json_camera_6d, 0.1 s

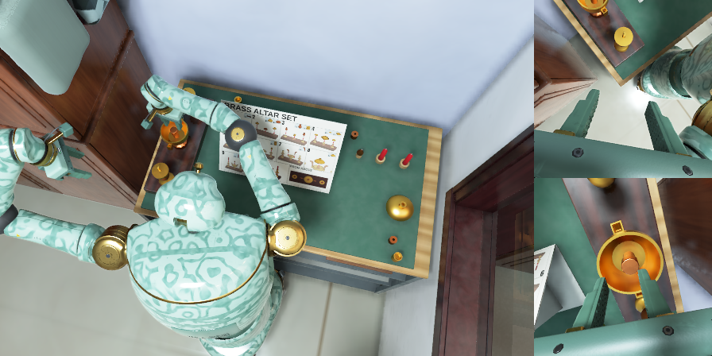R -323 -185 1401, 2 36 93, -94 -31 13, 38. L -512 -36 1129, 30 19 93, 45 84 -31, 58. Base. Camera 1444, -2 -35 -94
{"right": {"position": [-0.323, -0.185, 1.401], "rotation": [-0.334, 0.883, -0.330, -0.942, -0.307, 0.133], "gripper": 0.038}, "left": {"position": [-0.512, -0.036, 1.129], "rotation": [0.841, -0.514, -0.167, 0.449, 0.836, -0.315], "gripper": 0.058}, "base": [0.000, 0.000, 0.000]}

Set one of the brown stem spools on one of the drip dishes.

{"right": {"position": [-0.287, -0.196, 1.362], "rotation": [-0.410, 0.844, -0.346, -0.912, -0.376, 0.163], "gripper": 0.038}, "left": {"position": [-0.511, -0.036, 1.129], "rotation": [0.842, -0.514, -0.166, 0.449, 0.836, -0.314], "gripper": 0.058}, "base": [0.000, 0.000, 0.000]}
